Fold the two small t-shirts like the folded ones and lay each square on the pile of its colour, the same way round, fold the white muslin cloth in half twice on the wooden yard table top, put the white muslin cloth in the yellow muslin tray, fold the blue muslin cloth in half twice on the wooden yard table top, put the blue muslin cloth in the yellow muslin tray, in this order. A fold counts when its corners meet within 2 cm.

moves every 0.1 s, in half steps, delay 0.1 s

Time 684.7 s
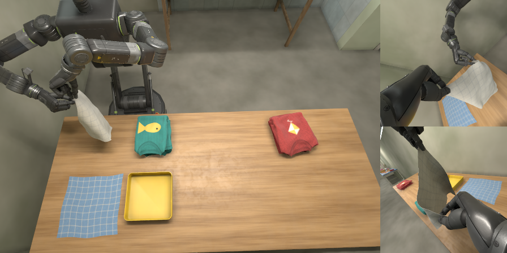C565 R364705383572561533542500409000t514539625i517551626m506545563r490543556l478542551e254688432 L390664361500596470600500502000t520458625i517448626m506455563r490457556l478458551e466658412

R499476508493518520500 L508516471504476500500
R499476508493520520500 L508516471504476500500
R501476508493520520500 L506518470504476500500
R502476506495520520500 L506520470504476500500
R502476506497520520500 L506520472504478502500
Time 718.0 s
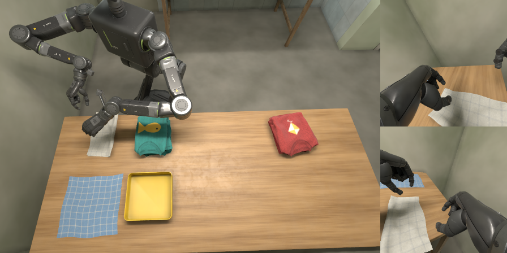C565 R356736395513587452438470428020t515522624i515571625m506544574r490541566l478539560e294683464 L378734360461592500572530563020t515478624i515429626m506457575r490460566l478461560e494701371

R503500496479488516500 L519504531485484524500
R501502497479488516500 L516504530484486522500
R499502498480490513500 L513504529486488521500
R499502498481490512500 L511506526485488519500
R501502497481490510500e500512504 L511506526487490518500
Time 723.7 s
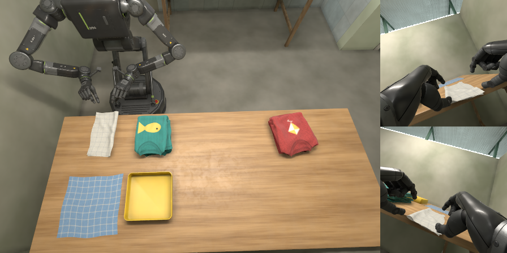C565 R364754412546551427502417444025t515519624i515575625m506544574r490541566l478539560e273711452 L391754413460550424498583556024t515480624i515426626m506457575r490460566l478461560e481740497

R503552476480498499500i500502500e530542506 L497552476482502499500t500502500i500498500
R502548470482500499500t500498500i500502500e523548515 L500550470482500499500t500502500i500498500
R502534466486500499500e519536511 L500532466486500499500i500498500
R502518466492500500500 L502516466492500500500
R502504466 L502504466496500500500
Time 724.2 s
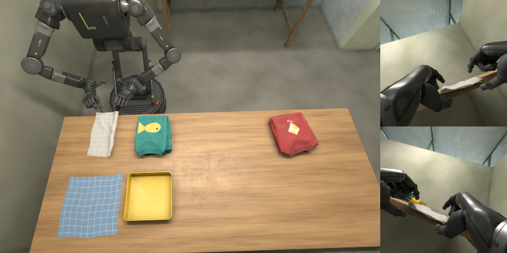C565 R365765404547538421502410457029t515517624i515577625m506544574r490541566l478539560e280721454 L390765406459539417499590543028t515483624i515423626m506457575r490460566l478461560e474744494

R500498470 L502500470
R501496476 L503498476
R501498482 L503496482
R501498490 L501496490
hold
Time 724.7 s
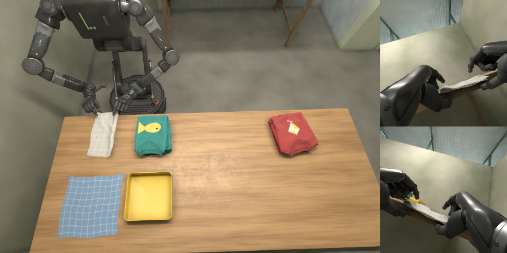C565 R365766398547538420502409458029t515517624i515577625m506544574r490541566l478539560e282721453 L391766399459538417499591542028t515483624i515423626m506457575r490460566l478461560e472744490

hold
L500498502
Ri500499500 Li500501500
R500496502 L500496502
R500494502t500502500i500498500 L500494502t501499500
R500492502t501505500i501496500 L500492502t500494499i500505499m500500499
R500490502t500502500i500498500 L500492502t500498500i500503500
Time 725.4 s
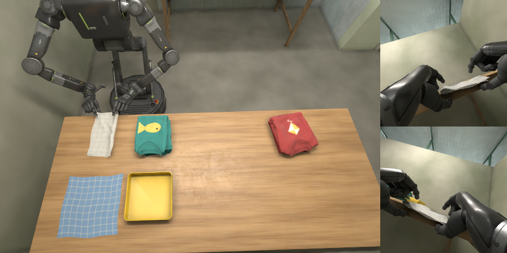C565 R365765398547538420502409458027t515518624i515576625m506544574r490541566l478539560e282721453 L391765399459538417498591542027t515483624i515424626m506457575r490460566l478461560e471744490

R500488504t500503500i500497500 L500490502t500498500i500503500
R500488504t501509499i501491499m500500498r500500498l501500498 L500488504t501493499i501508499m500500498r500500498l501500498
R500486502t500501500i500499500m500500501r500500501l501500500 L500486504t500497500i500503500m500500501r500500501l501500500
R500486500t500505499i500495499m499500500r500500499l500500499 L500486502t500497500i500504500m500500501r500499500
R500486500t499499500i499500500m500500501r500500501l500500501e498490494 L502486500t499501501i499499501r500500501
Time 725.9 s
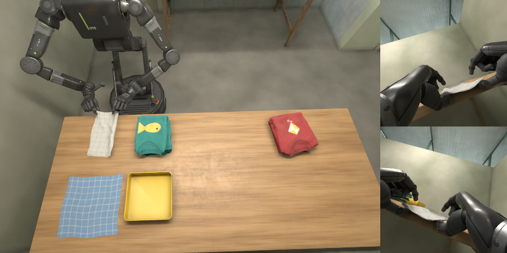C565 R365762398547538420502409458018t515524624i516570625m506544574r490540565l479539559e280720453 L390762399459538417498591542017t515476624i516431625m506457574r490460565l479461559e472744490

R500486500t500501500 L502486500t500497501i500504500
R500488500t501507499i501494499m500500499r500500499l500500499 L500488498
R500492498t500503501i500497501m500500501r500500501l500500501 L500492498t500496499i500505499
R500496496t500502501 L500496496t501490497i501511497m500500498r500500498l500500498
R500498496t499500500i499500500m500500501r500500501l500500501 L500498496t500498500i500501500m500499500r500500501l500501500
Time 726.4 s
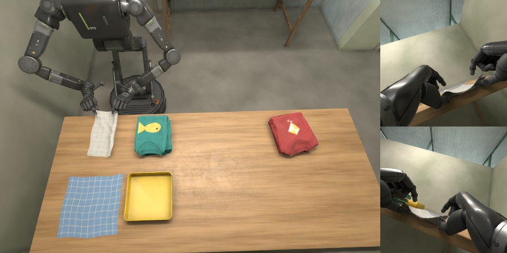C565 R365760397547538420502409458011t516528624i516566625m506543574r490540566l478539559e280718452 L391760399459538417498591542011t515472624i516435625m506457574r490460566l479461559e473743490

R500498496t500509498i501491498m500500498r500500498l501500498 L498498496t500495499i500503499m500500499r500500499l500500499
R500498496t500501500i500499500m499500500r500500499l501500500 L500498496t499504502i499496502m500500501r500500501l500500501
R500498496r500500501 L500500496t500499500i500501500
R500500496m500500501r500500501l500500501 L500500496t501492498i501508498m500500498r500499498l500500499
Lt500501500i500499500m500500501r500500501l500500501
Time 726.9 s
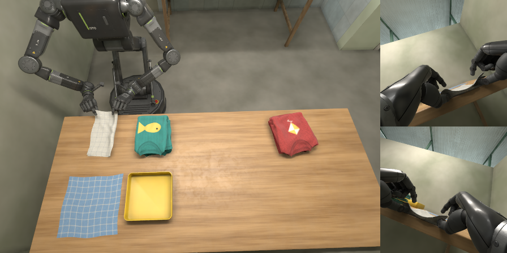C565 R365760396547538420502409458009t515530624i516564625m506543574r490540566l479539560e280718452 L391760397459538417499591542007t515469624i516438625m506457574r490460566l479461559e473743489

Li499496501r500500501l500500501
hold
hold
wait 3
R500500502t500502500i500498500 L500500502t500499500
R500500504t500506499i500494499m500500499r500500499l500500499 L500502504t500494499i500505499m500500499r500500499l501500499
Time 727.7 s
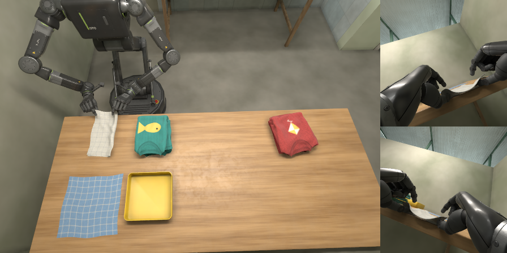C565 R365760396547538420502409458010t515529624i515564626m506544574r490540566l479539560e280718452 L391760397459538417499591542009t515471624i515436625m506457575r490460566l478461560e472743489

R500502504t500502500i500498500m500500501r500499500l501500500 L500502504t500498500i500501500r500500499
R500502504t500504500i500495500m500500501r500500501l501500500 L500502504t500496500i500504500r499500500
R500502504t500503500r500500501 L500502504r500500501
R502502504t500504500i501495500 L500504504t500497500i500504500m500500501l500500501
R502504504t500504500i501495500 L500504504t500497500i501504500
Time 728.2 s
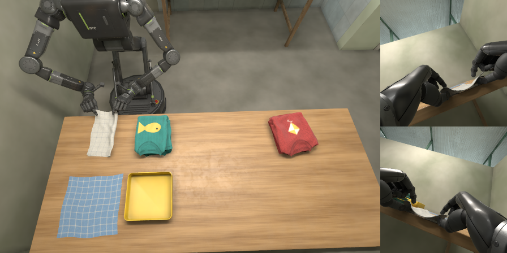C565 R365761397547538420502409458001t515535624i516558626m506543575r490540567l479539560e280718452 L391761398459538417498591542002t515466624i516441625m506457574r490460566l479461559e472743489

R500502504t500504500i501495500 L500502504t500497500i501504500
R500500504t499504500i500495500 Lt500497500i501504500
Rt499504500i500495499 Lt500497500i500504500
Rt500505500i501494499 Lt500497500i500504500
Rt500507500i501494498 Lt499497501i500504500
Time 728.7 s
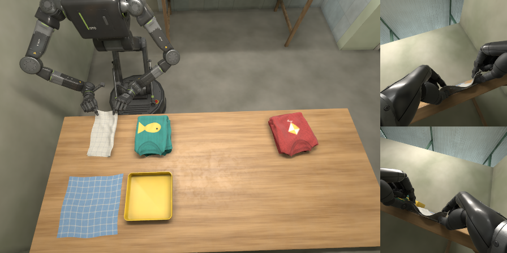C565 R365762397547538420502409458000t515538625i516553626m506543575r490540567l479539560e281719452 L391762398459538417499591542000t515462624i516446626m506457575r490460567l479461560e472744490

Rt500508499 Lt500496500i501505499
Rt501508497i501493498m500500499r500500499 Lt500494500i501506499
Rt502517494i503485495m500500497r500500497l500500498 Lt500492499i501506498
Rt503525490i504478491 Lt500492498i501507498m500500499r500500499l500500499
Rt502526490i503477490m500500497r500500497l500500497 Lt501484494i502515495m500500497r500500497l500500498
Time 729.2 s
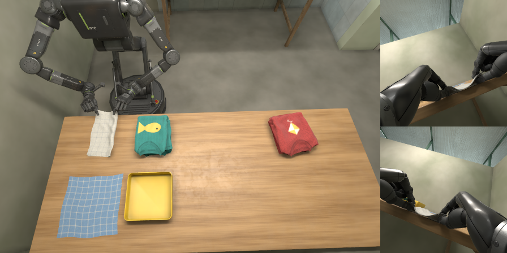C565 R365762397547538420502409458000t516538626i519551626m506544573r490540565l479539558e281719452 L391762398459538417499591542000t515462626i517447626m506457575r490460567l479461560e472744490

Rm500500497r500500497 Lt503476490i504522491l500500497
Rt502527490m500500497r500500497l501500498 Lt503475490i505523490m500500497r500500497l501500497
Rm500500497r500500497l501501498 Lm500500497r500500497
Rm500500497r500500497l500501498 Li504522490m500500497r500500497l501499498
Rm500500497l500500498 Lm500500497r500500497l500500498
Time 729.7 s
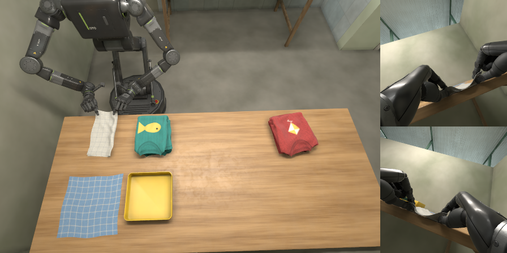C565 R365762397547538420502409458000t515539626i517551626m506544568r490540560l479540555e281719452 L391762398459538417499591542000t515462626i517448626m506456570r490460562l479461556e472743490

Rm500500497r500501497l500500498 Lm500500497r500500497l500500498
Rm500500497l500501498 Lm500500497l500500498
Rl500501498 Lm500500497r500499497l500499498
Rm500501498r499501499 Lm500500497l500499498
Rl500501499
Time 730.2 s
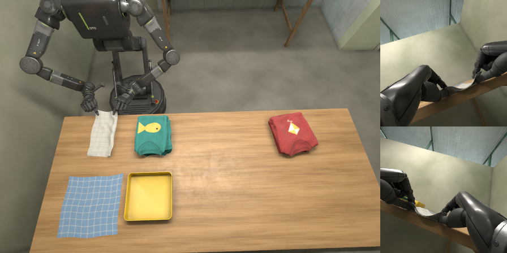C565 R365762397547538420502409458000t515539626i517551626m506544564r490541557l479541552e281719452 L391762398459538417499591542000t515462626i517448626m507456565r490459558l479460553e472743490

Rm500501499r500501499 Lm500499498r499499499l500499499
Rr500501499 L500498502l500499499
R500494504504500500500r500502499 L502494504504500500500m500499499r500499499
R500488506508500500500 L502488506508500500500r500499499
R498484506510500501500 L500484506510500501500r500498499
R498482506510500501500 L500484506510500501500
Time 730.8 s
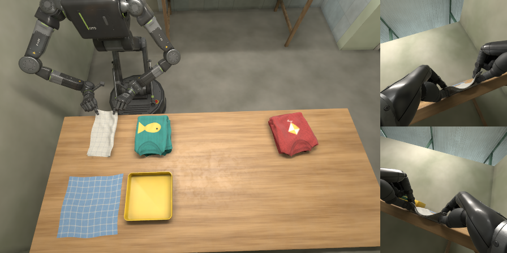C565 R365761398547540421502411455000t515539626i517551626m506545563r490543556l478542551e279718452 L391761398459540418498589545000t515462626i517448626m507455563r490458556l478458551e473743490

R498480506512500501500 L502480508514500501500
R499476510516500501500e484474497 L499476512516500501500
R499472512520500501500e480468497 L499472512520500501500
R499470514524500501500i504477489e478466499 L499468514522500501500
R499466516526500501500e476464499 L499464516526500501500
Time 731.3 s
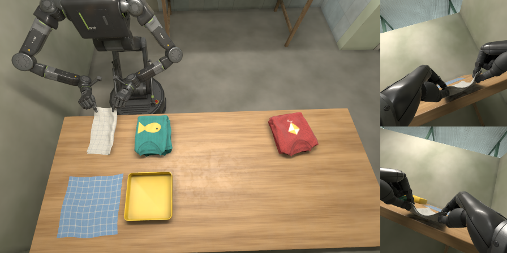C565 R365756400547551428502417444000t515539626i517552626m506545563r490543556l478542551e275712452 L391756401459551424498582557000t515461626i517448626m507455563r490457556l478458551e477741492

R499464518528500501500e476460499 L499464518528500501500
R499462520532500502500e476458501 L499462520532500502500
R499460522534500502500e478452499 L499462522534500502500
R499462524534500502500e482450497 L499462522534500500500
R499464524534500502500 L499464524534500500500
